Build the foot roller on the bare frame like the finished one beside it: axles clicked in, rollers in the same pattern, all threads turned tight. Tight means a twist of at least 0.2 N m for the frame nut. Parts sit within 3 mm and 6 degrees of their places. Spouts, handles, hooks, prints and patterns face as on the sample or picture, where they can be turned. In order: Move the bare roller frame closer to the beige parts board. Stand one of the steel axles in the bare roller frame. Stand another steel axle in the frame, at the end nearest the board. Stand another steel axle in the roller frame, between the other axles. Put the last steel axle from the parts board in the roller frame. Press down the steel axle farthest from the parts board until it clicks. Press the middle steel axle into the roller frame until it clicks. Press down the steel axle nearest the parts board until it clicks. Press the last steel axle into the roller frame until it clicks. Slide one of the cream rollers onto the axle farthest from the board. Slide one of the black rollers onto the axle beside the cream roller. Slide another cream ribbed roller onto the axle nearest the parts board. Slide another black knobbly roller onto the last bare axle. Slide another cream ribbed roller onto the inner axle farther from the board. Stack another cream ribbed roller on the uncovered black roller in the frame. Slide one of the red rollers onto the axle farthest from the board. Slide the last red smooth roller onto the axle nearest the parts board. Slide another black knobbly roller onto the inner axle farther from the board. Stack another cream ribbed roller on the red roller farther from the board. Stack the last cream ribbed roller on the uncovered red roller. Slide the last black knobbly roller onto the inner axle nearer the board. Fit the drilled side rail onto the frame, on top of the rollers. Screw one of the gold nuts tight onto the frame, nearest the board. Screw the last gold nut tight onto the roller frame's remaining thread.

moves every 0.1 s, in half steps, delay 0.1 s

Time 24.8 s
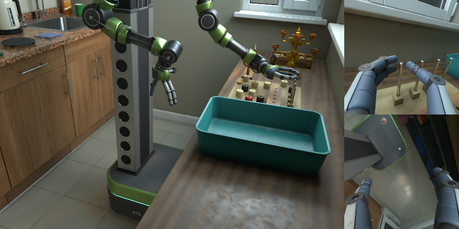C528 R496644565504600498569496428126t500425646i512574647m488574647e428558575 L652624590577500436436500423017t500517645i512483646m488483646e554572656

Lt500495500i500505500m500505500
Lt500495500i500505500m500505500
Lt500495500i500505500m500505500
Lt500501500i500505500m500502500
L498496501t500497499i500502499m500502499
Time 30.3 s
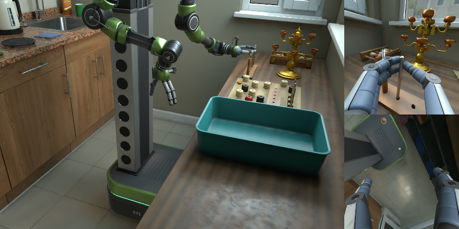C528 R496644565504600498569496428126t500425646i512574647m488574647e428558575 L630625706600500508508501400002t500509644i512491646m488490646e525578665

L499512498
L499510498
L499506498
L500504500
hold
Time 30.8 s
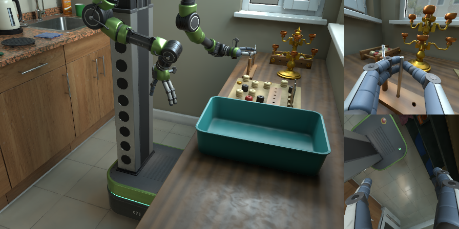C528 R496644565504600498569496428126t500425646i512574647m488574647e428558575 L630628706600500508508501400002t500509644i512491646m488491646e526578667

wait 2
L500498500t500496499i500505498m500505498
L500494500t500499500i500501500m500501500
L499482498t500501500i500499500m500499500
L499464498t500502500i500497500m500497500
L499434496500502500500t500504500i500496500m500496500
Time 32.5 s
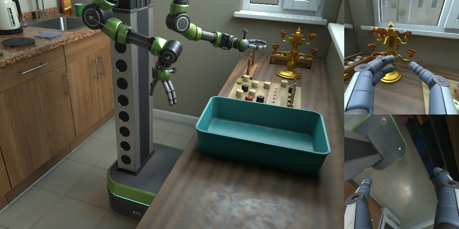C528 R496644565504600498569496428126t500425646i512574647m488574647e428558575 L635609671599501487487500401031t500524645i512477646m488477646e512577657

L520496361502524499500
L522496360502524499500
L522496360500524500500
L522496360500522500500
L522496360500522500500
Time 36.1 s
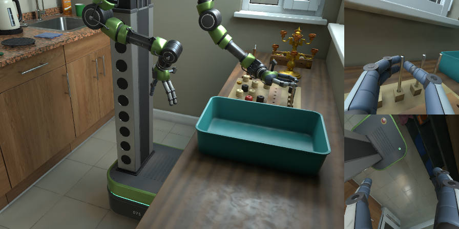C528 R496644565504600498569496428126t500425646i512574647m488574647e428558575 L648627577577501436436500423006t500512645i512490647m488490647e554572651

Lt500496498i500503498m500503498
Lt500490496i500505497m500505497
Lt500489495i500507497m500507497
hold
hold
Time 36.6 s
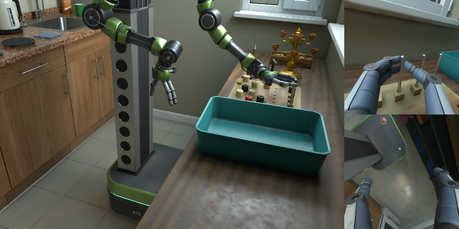C528 R496644565504600498569496428126t500425646i512574647m488574647e428558575 L648627577577501436436500423003t500511644i512491646m488491646e554572651

L498484501t500492497m500507497
L499468503
L497450507
L494440516500498500500
L482438546498496501500
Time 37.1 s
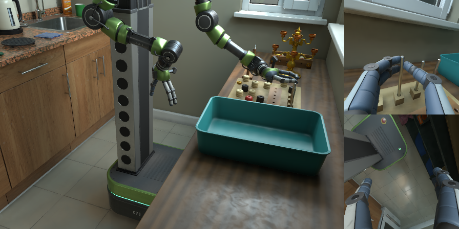C528 R496644565504600498569496428126t500425646i512574647m488574647e428558575 L648622578577501436436500423003t500511644i512491646m488491646e550573653

L473442578499494498500
L463454609499492498500
L460462623
L457468630500494500500
L458472632
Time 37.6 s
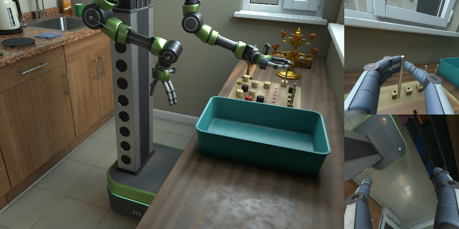C528 R496644565504600498569496428126t500425646i512574647m488574647e428558575 L642611597580501439439500420003t500511644i512491646m488491646e532577661

L457476633500496500500
L458480634499496498500
L458482634499494498500
L459484633
L459486633499496498500
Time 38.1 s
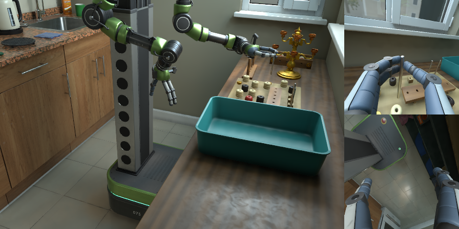C528 R496644565504600498569496428126t500425646i512574647m488574647e428558575 L633606626581501442442500419003t500511644i512491646m488491646e518578663

L459490633499496498500
L458496634499494498500
L458504634500494500500
L458514632498494501500
L462528629500494500500
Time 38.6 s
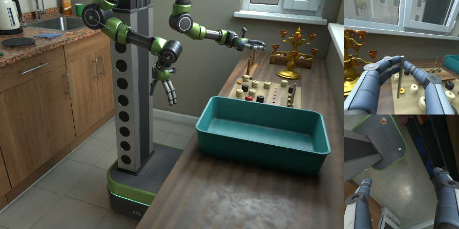C528 R496644565504600498569496428126t500425646i512574647m488574647e428558575 L625606654583501445445500417003t500511644i512491646m488491646e516578660

L464550615499492498500
L471568597500492500500
L480570564500492500500
L492558534500494500500
L496536512
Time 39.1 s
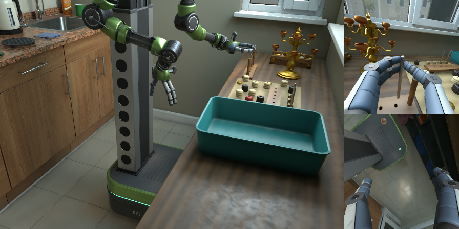C528 R496644565504600498569496428126t500425646i512574647m488574647e428558575 L619617675586500449449500414003t500511644i512491646m488491646e524578665

hold
L499504498
hold
hold
Li500508497
hold
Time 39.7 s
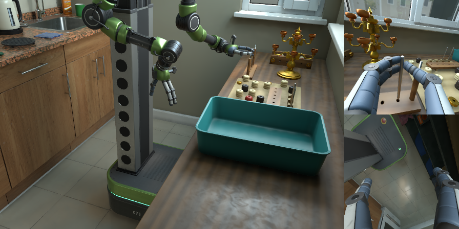C528 R496644565504600498569496428126t500425646i512574647m488574647e428558575 L618620676587500450450500413003t500511644i512491646m488491646e526578666

hold
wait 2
L500502500
L500506500
L502510499
L502512499
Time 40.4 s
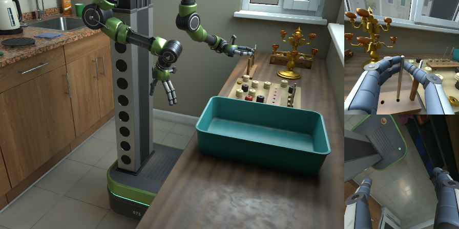C528 R496644565504600498569496428126t500425646i512574647m488574647e428558575 L619621676587500450450500413003t500511644i512491646m488491646e526578667

L503514498
L502514499
L501514497
L499512498
L499512498
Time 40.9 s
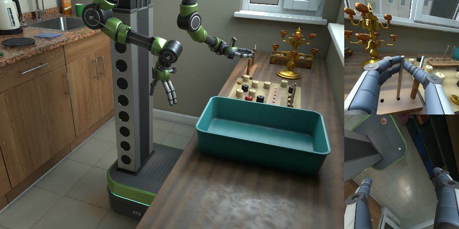C528 R496644565504600498569496428126t500425646i512574647m488574647e428558575 L619624676587500450450500413003t500511644i512491646m488491646e528578668

L500510500
L500512500
L500512500
L500512500
hold
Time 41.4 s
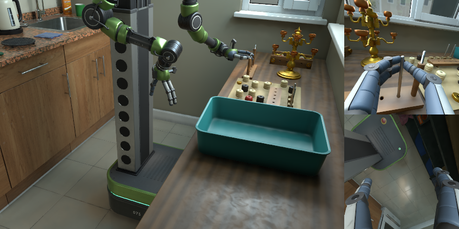C528 R496644565504600498569496428126t500425646i512574647m488574647e428558575 L619627676587500450450500413003t500511644i512491646m488491646e529578669

L499504498
hold
hold
hold
L498498501t500494498i500506497m500506498
L498494501499500498500t500498499i500502499m500502499
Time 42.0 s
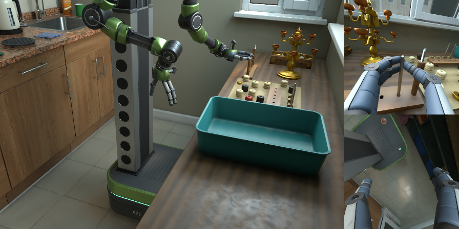C528 R496644565504600498569496428126t500425646i512574647m488574647e428558575 L619628676587500450450500413003t500511644i512491646m488491646e529577670

L500482500t500501500i500499500m500499500
L499466498t500502500i500498500m500498500
L499436496t500503500i500497500m500497500
L502412489500502500500t500504500i500496500m500496500
L509414460t500511500i500488500m500488500
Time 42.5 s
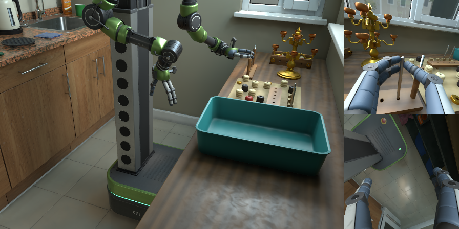C528 R496644565504600498569496428126t500425646i512574647m488574647e428558575 L619623676587500450450500413008t500513645i512489646m488489646e527578668

L517432428500504500500
L522460396500506500500
L526478377499506498500
L529492367499506498500
L530496365499506498500
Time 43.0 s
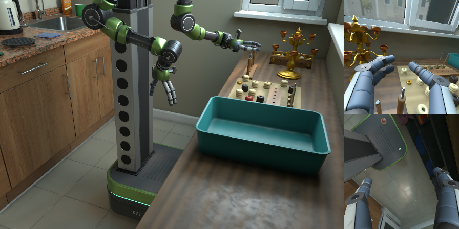C528 R496644565504600498569496428126t500425646i512574647m488574647e428558575 L622610661585501447447500415030t500524645i512478646m488477646e518578660

L530496365
L528496363500506500500
L528496363500506500500
L531496363500506500500
L531496363500506500500
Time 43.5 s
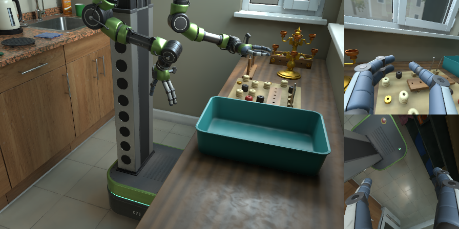C528 R496644565504600498569496428126t500425646i512574647m488574647e428558575 L628608631583500444444499417030t500524645i512477646m488477646e513578661

L531496363500506500500
L531498363500506500500
L531498363502506499500
L531496363502506499500
L531496363502506499500
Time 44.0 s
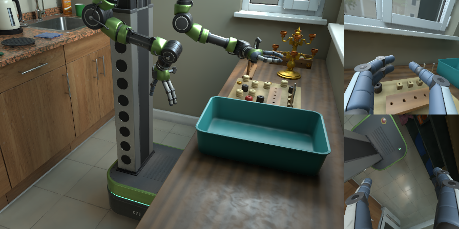C528 R496644565504600498569496428126t500425646i512574647m488574647e428558575 L635608602581500441441499419030t500524645i512477646m488477646e520578664

L531496363500506500500
L531500366501506502500
L527512378501506502500
L523528398501506502500
L515540432
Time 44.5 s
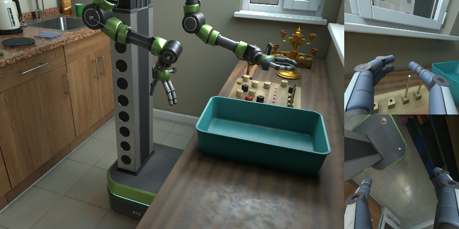C528 R496644565504600498569496428126t500425646i512574647m488574647e428558575 L641607574579500438438500421030t500524645i512477646m488477646e535577657

L505542465500504500500
L501530490
hold
L498504501
L498500501
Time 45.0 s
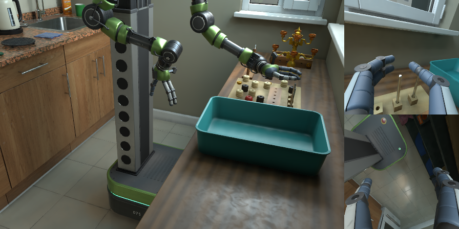C528 R496644565504600498569496428126t500425646i512574647m488574647e428558575 L643615565577500436436499423030t500524645i512477646m488477646e544575651

hold
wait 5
L498516501502500499500t500497500i500503500m500503500
L500536500i500504500m500504500
L500552500t500497501
L500556500t500497501i500504501m500504501
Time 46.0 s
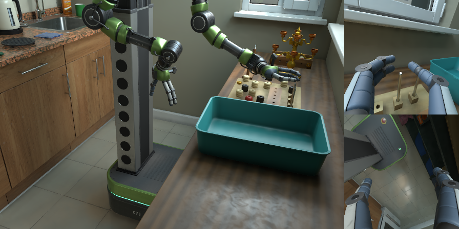C528 R496644565504600498569496428126t500425646i512574647m488574647e428558575 L642617565577500436436500423027t500522645i512479646m488479646e545574651

L498548501t500496500i500504500m500504500
L498536501t500495500i500505500m500505500
L498520501t500495500i500505500m500505500
Lt500495500i500505500m500505500
Lt500495500i500505500m500505500
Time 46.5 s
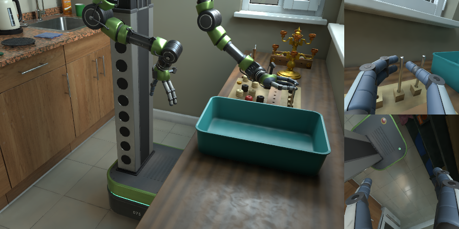C528 R496644565504600498569496428126t500425646i512574647m488574647e428558575 L643627565577500436436500423015t500517645i512485647m488485647e553571646

Lt500495500i500505500m500505500
Lt500495500i500505500m500505500
Lt500500499i500503500m500505500
Lt500496498i500503498m500503498
Lt500492496i500506497m500505497
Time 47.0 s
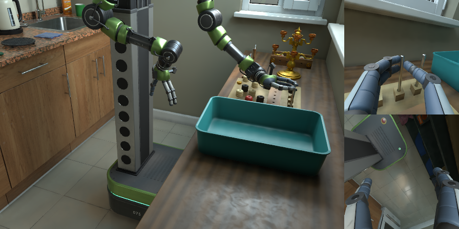C528 R496644565504600498569496428126t500425646i512574647m488574647e428558575 L643627565577500436436500423006t500512646i512490647m488490647e553571646

Lt500488495i500507496m500507496
L498498501
Lt500490496i500508497
Lm500508497
hold
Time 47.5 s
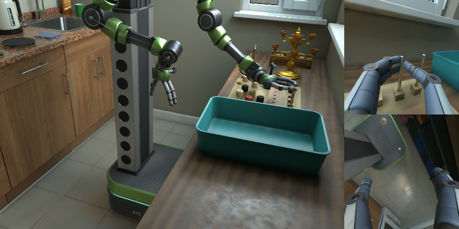C528 R496644565504600498569496428126t500425646i512574647m488574647e428558575 L643627565577500436436500423003t500510645i512490646m488490646e553571646

hold
L498482501
L498466501
L498444504500498500500
L496432512499496498500
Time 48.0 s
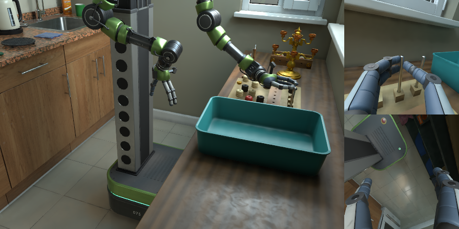C528 R496644565504600498569496428126t500425646i512574647m488574647e428558575 L643625565577501436436500423003t500510645i512490647m488490646e551572647

L492432539499492498500
L487442571499490498500
L483462603500488500500
L480478624500486500500
L478490633499486498500
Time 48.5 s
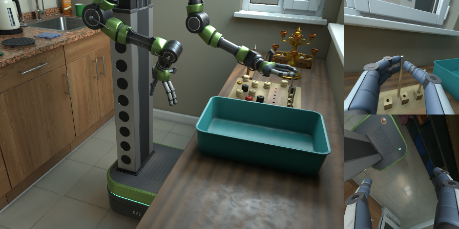C528 R496644565504600498569496428126t500425646i512574647m488574647e428558575 L641613575580501440440500420003t500510645i512490647m488490646e536577656

L478494635499486498500
L478496635499486498500
L478496635499484498500
L479496634499484498500
L479496634500484500500
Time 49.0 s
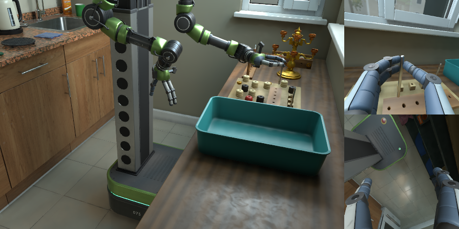C528 R496644565504600498569496428126t500425646i512574647m488574647e428558575 L637611604586500449449501414003t500510645i512490647m488490646e521578664

L480494636500486500500
L480496636500486500500
L480496636499486498500
L480496636499484498500
L480496636500484500500
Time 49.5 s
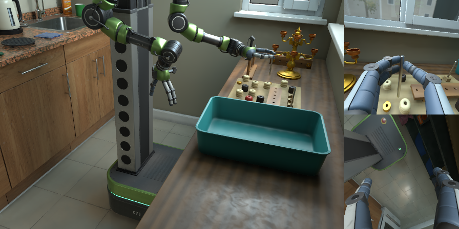C528 R496644565504600498569496428126t500425646i512574647m488574647e428558575 L634610633591500458458500409003t500510645i512490647m488490646e512577662

L480496636500484500500t500492497i500509496
L480496636500486500500
L480496636500486500500
L482496638500486500500
L482496638500484500500
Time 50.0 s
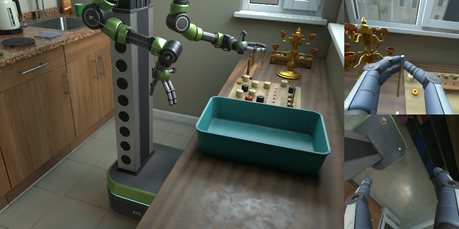C528 R496644565504600498569496428126t500425646i512574647m488574647e428558575 L630610662594500467467500406003t500511645i512491646m488490646e513577658

L482498638500484500500
L482504630500484500500
L484526609500486500500
L490550582500486500500
L495560547500488500500
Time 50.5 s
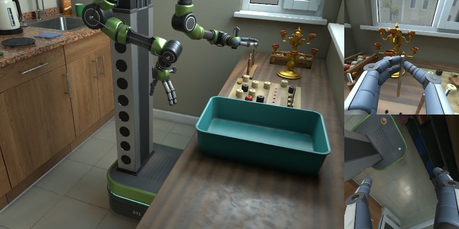C528 R496644565504600498569496428126t500425646i512574647m488574647e428558575 L626611690597500477477500403003t500511645i512491646m488490646e521578662

L497552521
L499534506500496500500
hold
hold
hold
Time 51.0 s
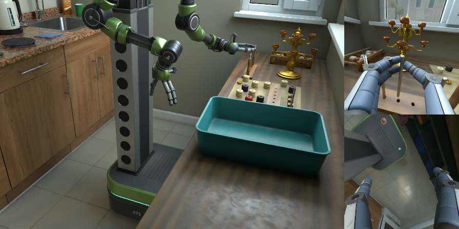C528 R496644565504600498569496428126t500425646i512574647m488574647e428558575 L626620697598500483483500402003t500511645i512491646m488490646e525578666

hold
hold
hold
L501500497
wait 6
L499500498
L499506498i500508497m500509496
L499510498499500503500
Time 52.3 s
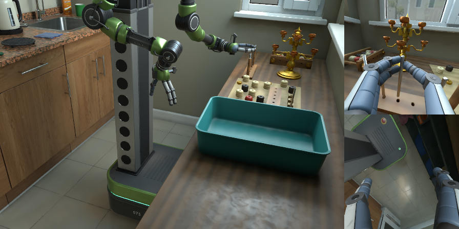C528 R496644565504600498569496428126t500425646i512574647m488574647e428558575 L626620696599500483483500401003t500511645i512491646m488490646e525578666

L500514500
L500514500
L500512500498500501500
L500512500
L500512500
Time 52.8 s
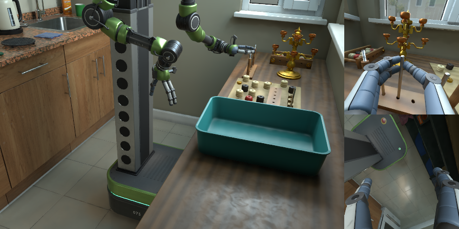C528 R496644565504600498569496428126t500425646i512574647m488574647e428558575 L626624696599501483483499401003t500511645i512490646m488491646e526578667

L499512498
L499512498
L499510498
L499510498
L499510498
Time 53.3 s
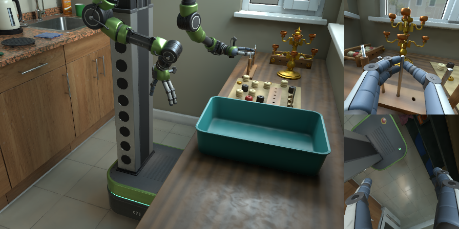C528 R496644565504600498569496428126t500425646i512574647m488574647e428558575 L626626696599501483483499401003t500511645i512491646m488491646e527578669

L500508500
hold
hold
hold
L499496498t500493497i500507497m500508497
L499494498t500497499i500503499m500504499
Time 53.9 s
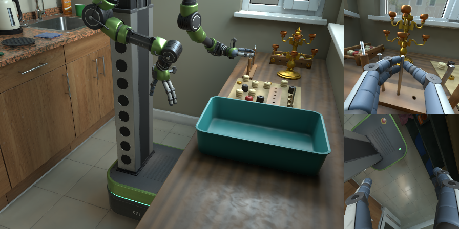C528 R496644565504600498569496428126t500425646i512574647m488574647e428558575 L626628696598501483483499401003t500511645i512491646m488491646e528578670

L499482498t500501500i500499500m500499500
L499468498t500502500i500498500m500498500
L501438497t500503500i500497500m500497500
L501416490500502500500t500504500i500496500m500496500
L503414464502506499500t500509500i500490500m500490500
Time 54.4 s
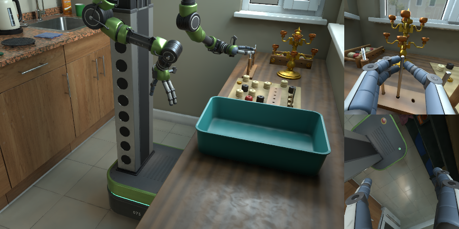C528 R496644565504600498569496428126t500425646i512574647m488574647e428558575 L626623696598502483483499401008t500513645i512489647m488488647e526578667

L505432432502510499500t500510500i500489500m500489500
L510458400499512498500
L511478380499514498500
L513492368499514498500
L512496367502514499500
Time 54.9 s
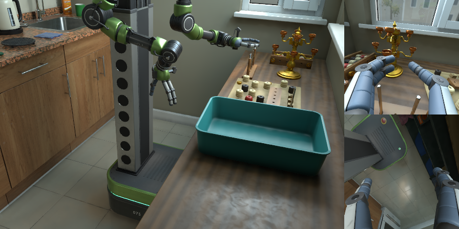C528 R496644565504600498569496428126t500425646i512574647m488574647e428558575 L627610682597502477477499403030t500524645i512477647m488477647e517578658

L512496364500514500500
L511496365500514500500
L513496366499514498500
L513498366501514497500
L513496366501514497500
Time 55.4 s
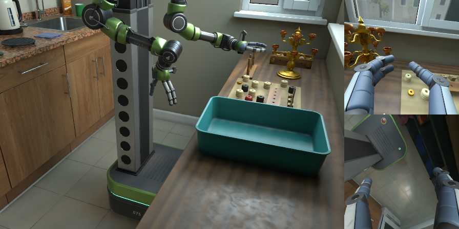C528 R496644565504600498569496428126t500425646i512574647m488574647e428558575 L629609653594502467467499405031t500524645i512477647m488476647e508577657

L513496366500514500500
L513496366500514500500
L513498366500514500500
L513498366500514500500
L515498365500514500500
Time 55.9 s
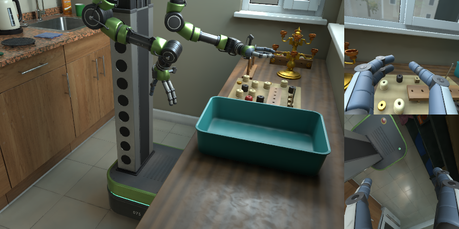C528 R496644565504600498569496428126t500425646i512574647m488574647e428558575 L632608624591501459459499409031t500524645i512477647m488476647e508577663

L515496365500514500500
L515496365502514499500
L514496363502514499500
L514496363502514499500
L513496366500514500500
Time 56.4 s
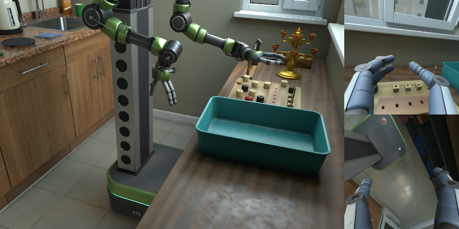C528 R496644565504600498569496428126t500425646i512574647m488574647e428558575 L634607595587501450450500413031t500524645i512477647m488476647e518578665

L513496366500514500500
L513496366500514500500
L513498368500514500500
L511514384500514500500
L509530402500512500500
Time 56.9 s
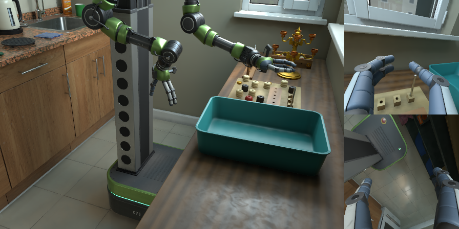C528 R496644565504600498569496428126t500425646i512574647m488574647e428558575 L637607565582500442442500418031t500524645i512477647m488476647e533577656

L506542438500510500500
L502540467
L499528491500504500500
hold
hold
